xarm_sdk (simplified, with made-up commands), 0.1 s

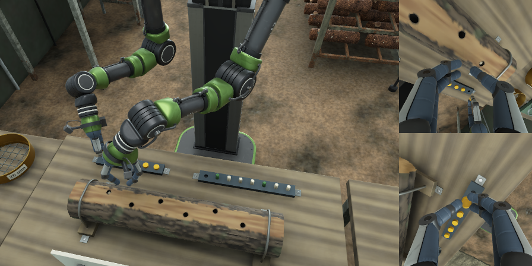R 461 -327 84, 17 2 -99, -82 -55 -15, 11, tips 0 -15 146, 12 12 146, -12 14 147. L 604 -164 179, 13 -12 -98, 50 -85 17, 16, tips 0 17 145, 12 -16 146, -12 -16 147. Base. Camera 993 159 945, -61 -15 -78, -21 98 -2
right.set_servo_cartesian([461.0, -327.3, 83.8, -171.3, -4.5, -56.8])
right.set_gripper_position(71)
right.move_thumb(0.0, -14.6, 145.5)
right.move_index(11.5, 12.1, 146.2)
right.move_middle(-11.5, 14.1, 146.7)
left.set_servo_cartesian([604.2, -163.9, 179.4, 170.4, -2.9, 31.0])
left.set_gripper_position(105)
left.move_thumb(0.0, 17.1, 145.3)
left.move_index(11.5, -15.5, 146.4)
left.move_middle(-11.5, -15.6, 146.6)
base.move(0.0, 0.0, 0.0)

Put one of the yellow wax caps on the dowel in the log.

right.set_servo_cartesian([479.1, -314.7, 121.8, -165.2, -7.8, -56.5])
right.set_gripper_position(0)
right.move_thumb(0.0, -10.7, 144.1)
right.move_index(11.5, 10.2, 145.4)
right.move_middle(-11.5, 11.1, 145.6)
left.set_servo_cartesian([571.1, -105.8, 177.6, 163.8, -3.8, 35.3])
left.set_gripper_position(106)
left.move_thumb(0.0, 16.6, 145.3)
left.move_index(11.5, -15.7, 146.4)
left.move_middle(-11.5, -15.9, 146.4)
